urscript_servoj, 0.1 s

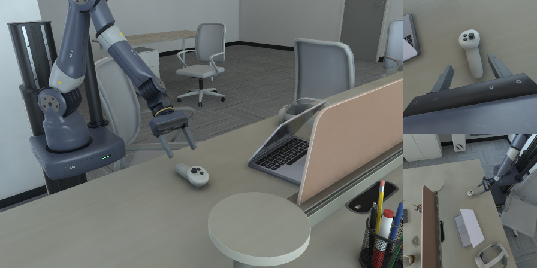R joints -44 31 113 -86 28 -60, 450 237 832, 67 1 -74, 1 -100 0, 76. Torso joints 406. Camera 1210 -247 1268, -74 55 -39, 61 79 -4
servoj([-0.7749, 0.5472, 1.9719, -1.4946, 0.4873, -1.0421])
rq_move(79)
set_torso([0.406])

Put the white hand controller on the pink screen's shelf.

servoj([-0.7489, 0.5973, 1.9566, -1.5816, 0.4712, -0.9681])
